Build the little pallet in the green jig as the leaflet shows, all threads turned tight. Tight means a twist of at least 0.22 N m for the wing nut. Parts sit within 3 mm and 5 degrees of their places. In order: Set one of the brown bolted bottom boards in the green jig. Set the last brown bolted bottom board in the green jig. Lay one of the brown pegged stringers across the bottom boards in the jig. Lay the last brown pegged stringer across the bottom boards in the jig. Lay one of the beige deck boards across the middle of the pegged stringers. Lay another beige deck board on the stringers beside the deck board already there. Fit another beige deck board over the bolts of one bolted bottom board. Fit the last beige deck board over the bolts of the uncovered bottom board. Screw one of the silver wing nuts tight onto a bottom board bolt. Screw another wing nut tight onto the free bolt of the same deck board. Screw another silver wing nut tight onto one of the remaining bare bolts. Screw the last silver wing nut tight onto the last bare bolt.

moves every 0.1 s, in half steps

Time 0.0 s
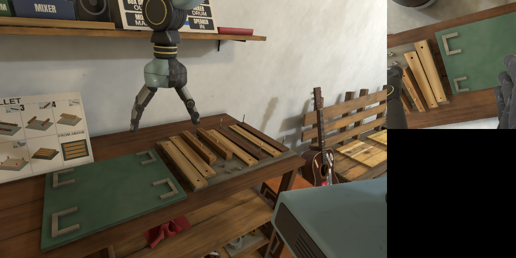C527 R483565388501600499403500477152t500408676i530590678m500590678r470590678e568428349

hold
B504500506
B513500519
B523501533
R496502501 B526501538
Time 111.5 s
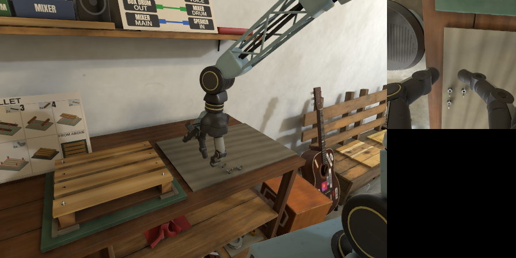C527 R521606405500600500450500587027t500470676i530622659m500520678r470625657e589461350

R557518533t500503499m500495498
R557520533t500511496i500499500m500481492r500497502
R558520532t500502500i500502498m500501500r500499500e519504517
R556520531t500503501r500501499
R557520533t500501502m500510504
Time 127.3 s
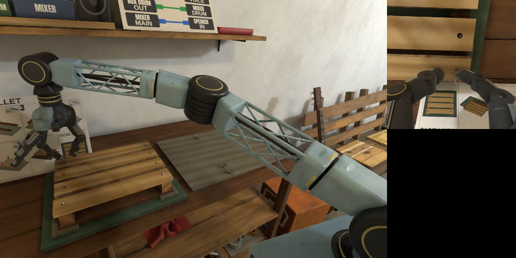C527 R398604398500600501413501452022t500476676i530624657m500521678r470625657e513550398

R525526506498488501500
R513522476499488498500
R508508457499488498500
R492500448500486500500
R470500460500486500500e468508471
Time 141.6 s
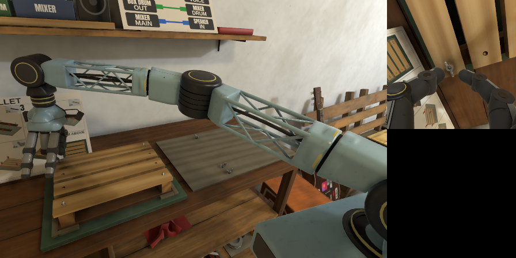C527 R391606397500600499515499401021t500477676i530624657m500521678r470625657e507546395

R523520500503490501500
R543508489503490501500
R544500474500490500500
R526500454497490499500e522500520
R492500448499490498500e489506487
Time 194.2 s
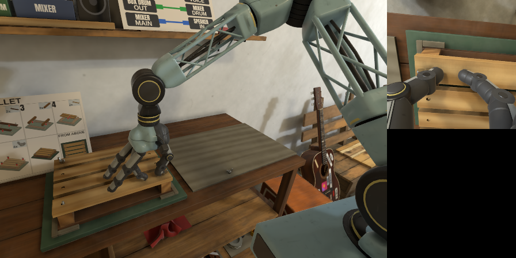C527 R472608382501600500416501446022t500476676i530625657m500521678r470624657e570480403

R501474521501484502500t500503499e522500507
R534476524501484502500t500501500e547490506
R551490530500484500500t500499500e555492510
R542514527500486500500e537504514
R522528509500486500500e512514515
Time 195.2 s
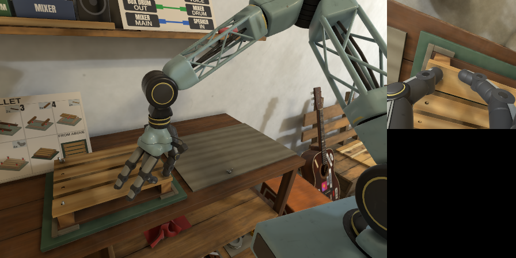C527 R479608379500600500433500425024t500474676i530625657m500521678r470625657e577480405

R449498501500484500500t500503499
R467486514500484500500t500504499
R495474521500484500500
R524476536500484500500e541502513
R538492546500484500500t500499500e554506519
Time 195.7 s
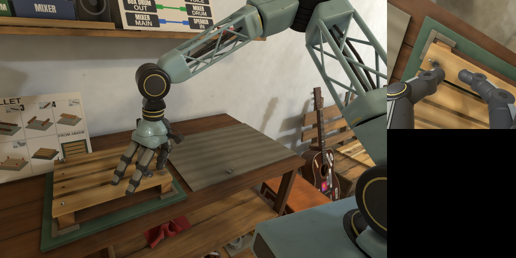C527 R476604384500600500445501417021t500478675i530625657m500521678r470625657e576483407

R533514537500486500500e537514521
R520526514500486500500
R521522486500484500500
R526510467500484500500
R518500451500484500500
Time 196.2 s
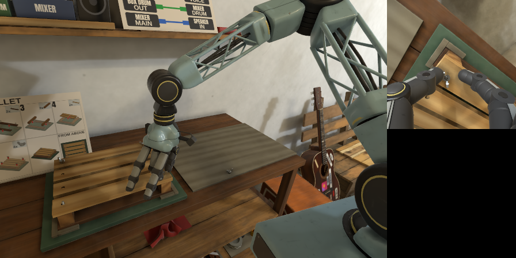C527 R483608384500600500457500410023t500475676i530625657m500521678r470624657e582485410

R495500446500486500500t500501500
R466502464500486500500t500502500
R452498485500486500500t500501500m500499500e458524509
R462484507500490500500
R487474522t500502499i500498501r500498502
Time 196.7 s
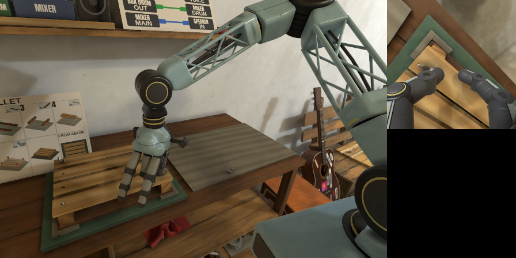C527 R476607379500600500467500406021t500476676i530625657m500521678r470624657e575487410

R516478545i500498502m500499500
R533492562i500497502m500499500r500497503
R527500550i500497502r500497502
R511500519r500498502
Rt500502500i500504497m500498500r500503497
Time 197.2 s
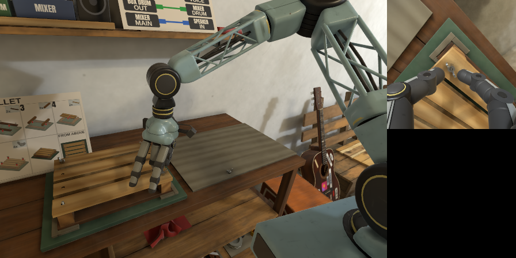C527 R481605388500600500467500406020t500477675i530620660m500520678r470622660e583486412

Rt500504500m500497500
hold
Rt500499500i500499501m500499500r500502498
R500500500t500500501i500499500r500504496
Rt500502500m500496499
R500512500t500509497i500497502m500486495r500502499
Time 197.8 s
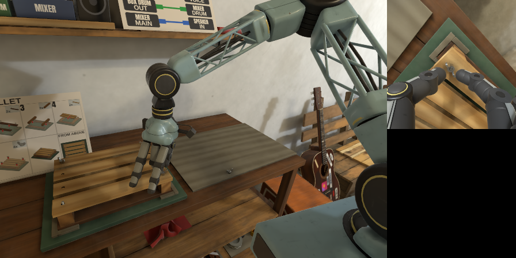C527 R481605388500600500466500406014t500479676i530623658m500516678r470619662e583486411

R500528500t500501500i500502499m500501500r500505495e491516512
R500530500500518500500r500505496e487508505
R501516502500548500500m500506503e487488488
R500502500500574500500t500503499i500499501m500495499r500501500
R502500499498590501500i500497502m500492498r500496503
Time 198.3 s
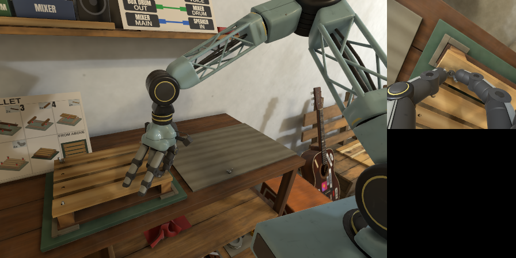C527 R481609388500600501441501419012t500481675i530625657m500516678r470625657e580484410

R500500500498598501500t500505498i500496503m500491497e484456457
R502500499500600500500t500506498i500494505m500491496r500496503
R500500500500598500500i500493505m500489496r500500499e479458454
R502498499501598502500t500507498i500493505m500488496r500502499
R500498500499600503500t500508497i500493505m500487495r500502498e481464454
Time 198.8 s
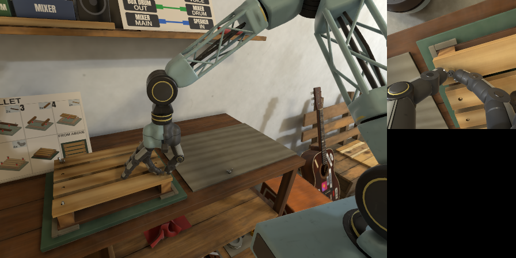C527 R481610388500600500400500493010t500482675i530615664m500515678r470614666e575473398

R500500500498602501500t500509497i500495504m500486494r500502498
R500500500498600501500i500495504m500485494r500499501
R500500500500594500500t500510496i500494504m500484493r500494504e479470454
R500498500500584500500t500511496i500494503m500483493
R500500500500570500500i500495503m500481492r500496503
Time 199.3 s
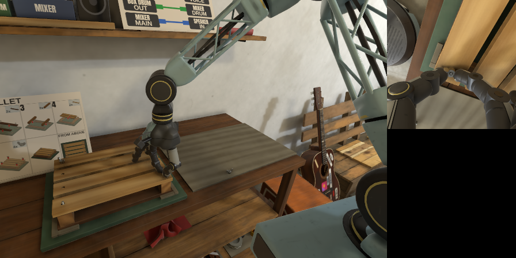C527 R481610388500600500427501569010t500482675i530607670m500515678r470611668e569466387

R500500500501550502500t500512495i500495503m500480491r500495503
R500498500501526502500t500513495i500495503m500479491r500494503
R500500500500510500500t500514494i500494503m500478490r500496502
R500500500500500500500i500494503r500494503
R500500500500498500500i500495502r500492504
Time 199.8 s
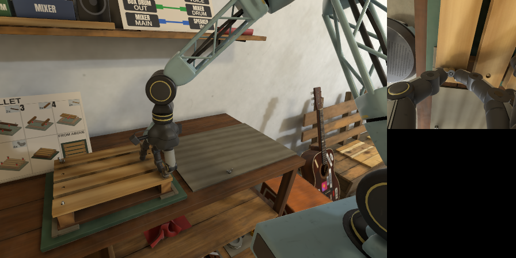C527 R481610388500600500443500582010t500482675i530599674m500515678r470604672e568464383

Ri500496502
Rr500494503
hold
Rt500511496m500483493
R499498498500498500500t500504499m500494498r500501499
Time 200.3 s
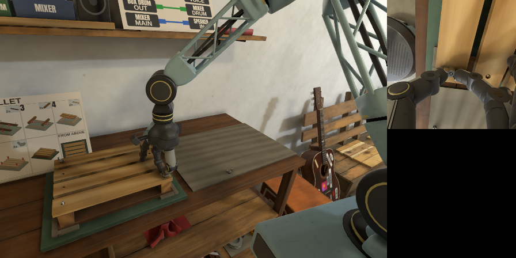C527 R481610388500600500442500581010t500482675i530595676m500515678r470596676e568464383

R499496498500492500500t500499500i500501500m500501500r500502499
R499492498500482500500
R499486498500476500500t500499500
R499478498500478500500t500499500m500500499
R502472499500486500500m500501500
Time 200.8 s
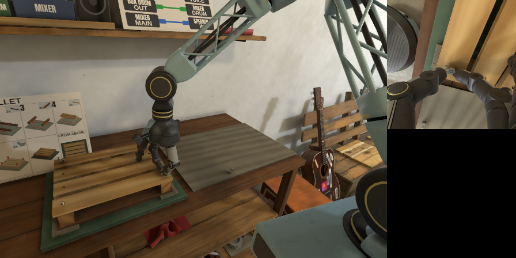C527 R481606388500600500429500571013t500480676i530596676m500516678r470598675e570464384

R508470504i500509495m500503500r500509495
R519474510500500500500i500516491r500516490
R542492523500506500500t500499500i500516490r500519488
R566510536500510500500i500515489r500517489e542488500
R584524544500510500500i500513490r500511492e550492503
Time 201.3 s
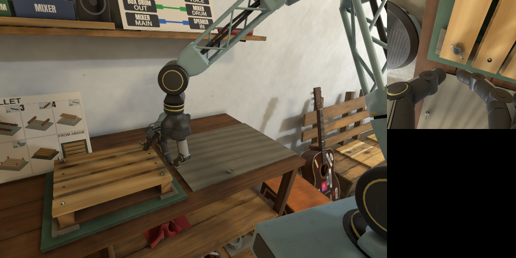C527 R491604393499600500431499573017t500479676i530616664m500519678r470620661e578460382

R592528548500510500500i500510492r500506495e550492503
R594530549500512500500i500506495r500503497e549492501
R594528549500514500500i500503497r500502498e548494502
R595528551499512498500e548496502
R594526549499512498500r500501499e545498501
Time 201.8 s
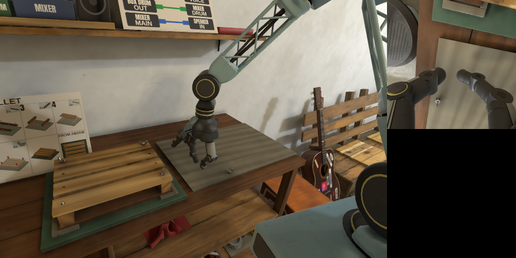C527 R514611406499600500439500579017t500479676i530624657m500519678r470624657e590459382

R595526546502512499500e546498503
R595526546502512499500e546498503
R597524546500512500500
R595524544500512500500
R589522540499510498500
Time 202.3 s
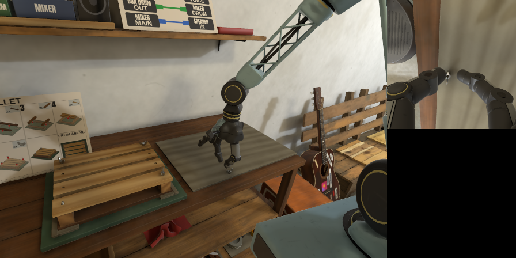C527 R539618417499600500448499585017t500479676i530624657m500519678r470624657e603458383

R575520532501508497500
R549522523502506499500
R523524511502504499500
R508516504
R501506502
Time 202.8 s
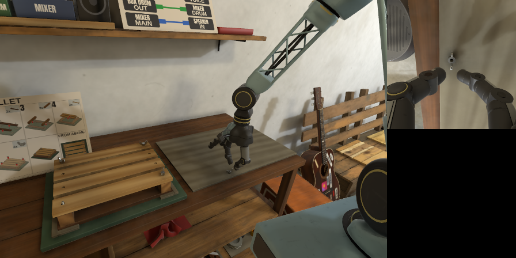C527 R548623421500600500451500587017t500479676i530624657m500519678r470624657e606460385

R500498500500500500500
hold
hold
R498514501500498500500t500501500m500499500
R498528501t500503499i500500501m500496499r500499501e492516524
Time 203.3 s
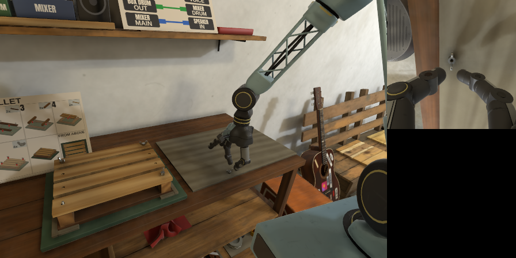C527 R547624421499600500451500587016t500479676i530624657m500518678r470624657e606460386

R498534501500498500500t500508497i500497503m500487495r500496504e491520527
R500528500t500501500i500500501m500498500r500501500e490516520
R501516497t500506498i500496503m500492497r500497503e491508512
Rt500497502i500502499m500507503r500502498e495502504
R500500500
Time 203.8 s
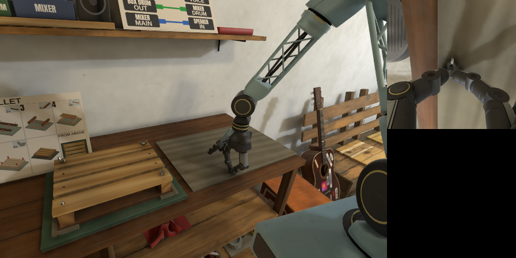C527 R547629421500600500450500587007t500483675i530623658m500513676r470622659e604463390

hold
Rr500503497
Rt500499500m500501500
Rt500503500m500497500r500502498
Rt500505500m500495500
hold
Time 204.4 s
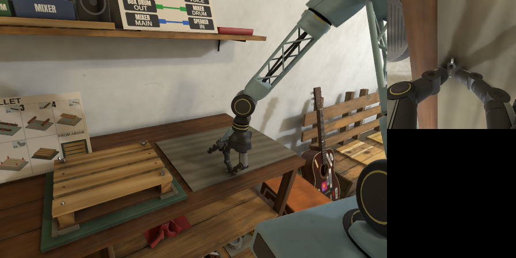C527 R547629421500600500450500587007t500484676i530624657m500514678r470622660e604463390

Rt500505500m500495500
Rt500505500m500495500
Rt500505500m500495500
R500496500t500505498m500492497
R500490500t500516492i500495505m500475487r500499500
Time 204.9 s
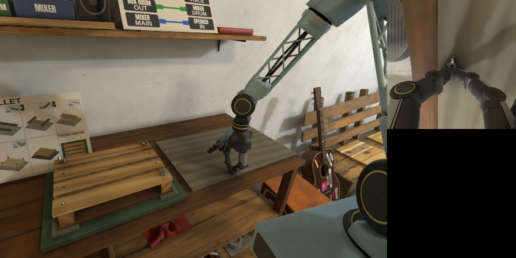C527 R547629421500600500450500587000t500488676i530624657m500510678r470621660e604463390

R497480499t500526485i500493506m500461474r500496503
R492468496500498500500t500529483i500493506m500457470r500493505
R474458488500490500500t500529483i500492506m500456470r500495504
R449452476500480500500i500492506r500497502
R426448465502472499500i500492506r500499501e487484477
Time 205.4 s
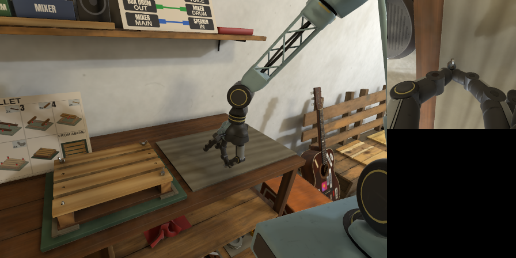C527 R540619418499600500442499582000t500490675i530613667m500509677r470610669e605459385

R412446457503468501500i500492505r500498501
R409444454501466502500t500528484i500493505r500497502
R407444455501464502500
R407446455501466502500i500496502r500497502
R405450454501466502500i500502499r500498501e476500498
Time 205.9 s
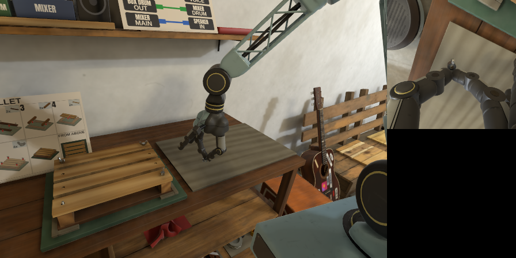C527 R517605407498600502421497561000t500490675i530603673m500509677r470606671e599456379

R404456452499468503500i500502498e473506508
R400462453499470503500i500499500r500499500e465510515
R399468451501472502500i500498501r500498501e457512516
R396474448501472502500i500495503r500496502e449518518
R396482448501474502500e442522521
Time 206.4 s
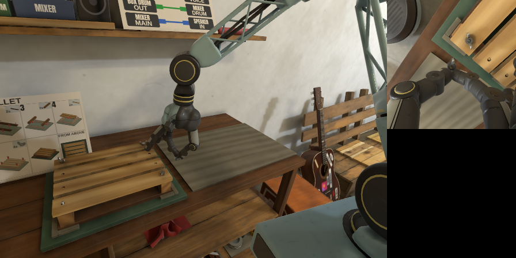C527 R491596394497600502408496538000t500490675i530602673m500509677r470602673e589459382

R396486448499476504500r500496502e438524522
R396492448499478504500e432528523
R397496450501480504500r500497501e427532520
R394502449501480504500
R394506447501480504500r500497501
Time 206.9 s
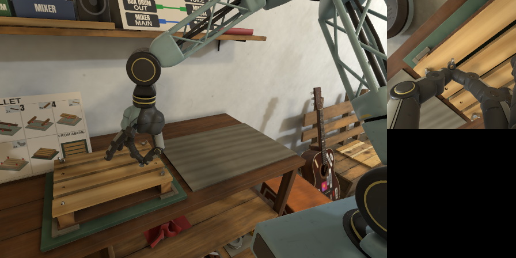C527 R464595381494600501402494520000t500490675i530600674m500509677r470598675e570466388

R396510448499482504500r500496501
R396512448501484504500e415544507
R396512448501484504500
R396512448501484504500
R396512448499484504500
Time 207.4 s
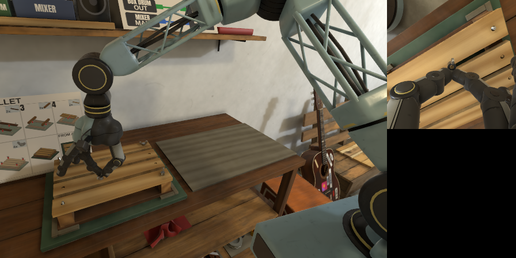C527 R438598368492600501400492505000t500490675i530600674m500509677r470594676e548478389

R398512448499484504500e416552492
R401512451501484504500e419554489
R410512456501486504500
R430516466501490504500
R459522481501494504500
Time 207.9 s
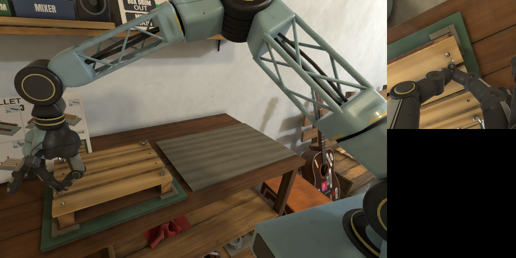C527 R416602357491600500401491493000t500490675i530600674m500509677r470594676e528491385

R482522492
R495510498499498503500
hold
hold
hold
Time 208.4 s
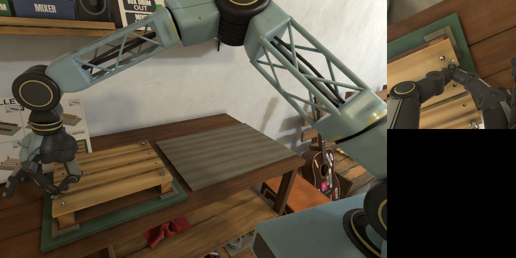C527 R414604356490599499401490492000t500490675i530600674m500509677r470594676e525493385

hold
R512506498501500502500
R522512496499500504500
R524512496
R516510498499500503500
R508510499
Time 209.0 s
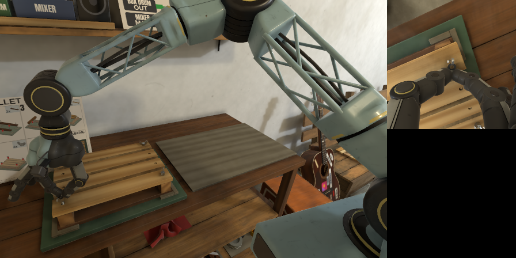C527 R418607356488599499401487492000t500490675i530600674m500509677r470594676e528490386

R503508501
hold
R497500499
R499500496
R503500497
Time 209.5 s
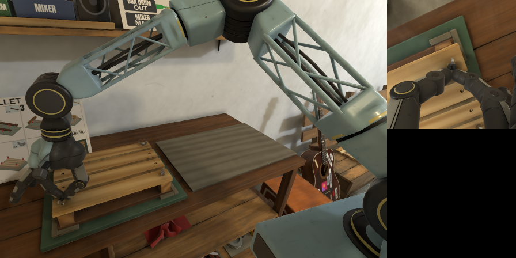C527 R418608355488599499401487492000t500490675i530600674m500509677r470594676e528491386

R504500499
R503500501
R501502502
R501502502
R500502500
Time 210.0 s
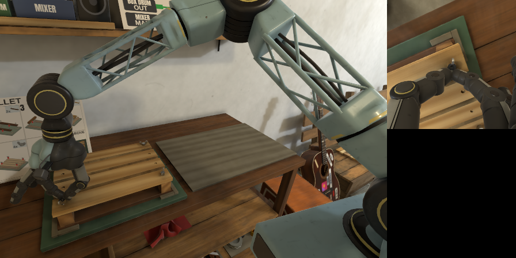C527 R418608356487599499401487492000t500490675i530600674m500509677r470594676e528491386

R500504500
hold
hold
hold
R496498499502500487500t500521489m500465479
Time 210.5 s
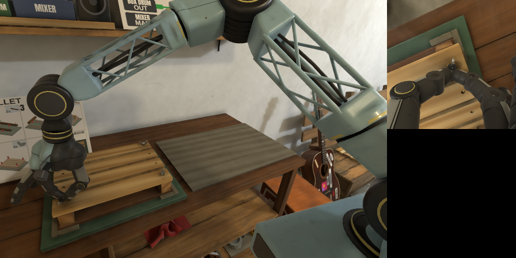C527 R418609356488599499401488492000t500490675i530600674m500509677r470594676e528491386

R493496498504498475500t500507497m500487495e455536487
R492496496503498478500t500499500m500500501
R496494495m500501500
R498494490t500501499
R497496480t500501499m500501499
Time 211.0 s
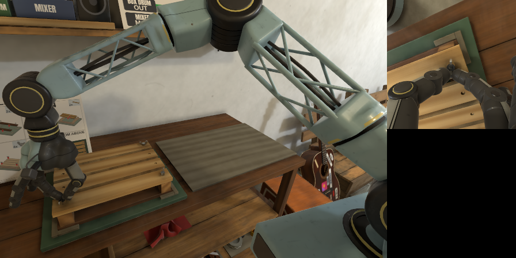C527 R417608354500600500400500491002t500486676i530600674m500511678r470594676e521496384

R491496465t500499499i500503498m500503499r500504498
R484498455500504500500t500495499i500510494m500507500r500512494
R466502464500506500500t500489500i500514491m500510501r500516491
R448504480500506500500t500490500i500517488r500520488
R451502518t500494499
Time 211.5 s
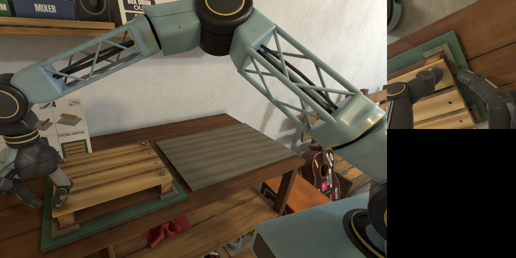C527 R410608347501600500400501495024t500473676i530616664m500520678r470614665e515498378

R467498544501504502500t500498499i500510492m500502500r500510493
R492484543501506502500i500506495r500508494
R514474527501506502500t500501500r500506495e520486514
R543476508500504500500t500501500r500504497
R562490501500504500500t500501500i500501499
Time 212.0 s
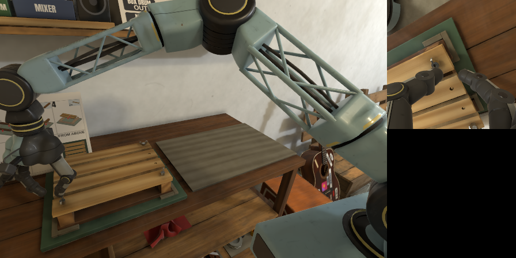C527 R412604354500600500400500499024t500474675i530624658m500521678r470624657e517498380

R551512499500506500500t500502501r500501499
R525526493500506500500
R497524475
R481510460500504500500i500502498r500503497
R462500467500506500500
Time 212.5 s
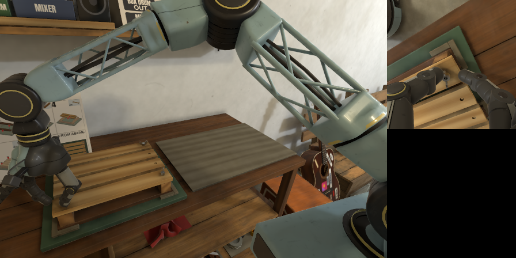C527 R415608348500600500400500504024t500475676i530623659m500521678r470622660e519495379

R450498491500506500500e463532486
R454500525500506500500t500503499
R473498548
R495484544501504502500t500504499
R515474524500506500500
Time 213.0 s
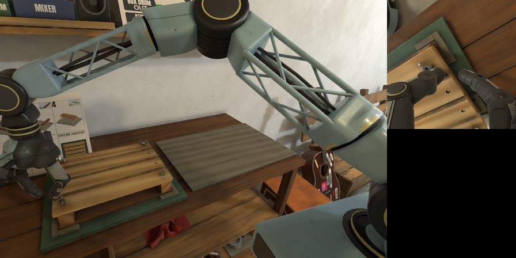C527 R408606354500600500400500508021t500477676i530623659m500521678r470622659e514500379

R543478501500506500500
R561492493500504500500t500499500
R550512492500504500500
R523524492500506500500e509498507
R496524476
